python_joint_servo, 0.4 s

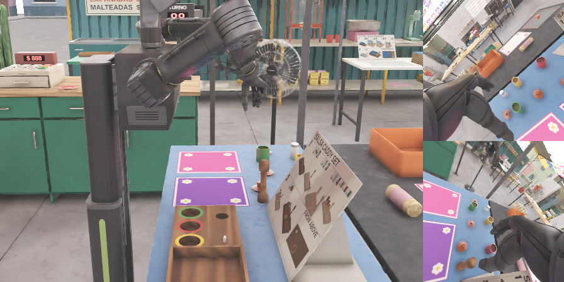R joints 130 31 -113 133 84 -41 54, 362 16 329, 0 0 -100, 57 82 0, 52, tips 13 7 105, 20 71 105, 5 71 105, -8 34 56, -18 33 50. L joints 56 117 -37 141 95 -61 36, 342 352 372, 0 0 -100, -100 0 0, 81, tips 13 11 103, 20 -89 104, 5 -89 105, -8 -34 56, -18 -32 50. Torso joints 818. Base. Camera 237 -1419 670, 0 95 -31, 100 0 0
right.servo_j([2.263, 0.544, -1.980, 2.329, 1.458, -0.708, 0.944])
right.gripper.move(0.052)
right.move_thumb(0.013, 0.007, 0.105)
right.move_index(0.020, 0.071, 0.105)
right.move_middle(0.005, 0.071, 0.105)
right.move_ring(-0.008, 0.034, 0.056)
right.move_little(-0.018, 0.033, 0.050)
left.servo_j([0.970, 2.040, -0.638, 2.454, 1.664, -1.060, 0.637])
left.gripper.move(0.081)
left.move_thumb(0.013, 0.011, 0.103)
left.move_index(0.020, -0.089, 0.104)
left.move_middle(0.005, -0.089, 0.105)
left.move_ring(-0.008, -0.034, 0.056)
left.move_little(-0.018, -0.032, 0.050)
torso.move(0.818)
base.move(0.000, 0.000, 0.000)

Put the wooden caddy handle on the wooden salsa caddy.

right.servo_j([2.042, 0.571, -2.063, 2.180, 1.596, -0.540, 0.294])
right.move_index(0.020, 0.072, 0.105)
right.move_ring(-0.009, 0.034, 0.055)
left.move_thumb(0.013, 0.010, 0.103)
left.move_middle(0.005, -0.090, 0.105)
left.move_ring(-0.009, -0.034, 0.056)
left.move_little(-0.017, -0.032, 0.050)
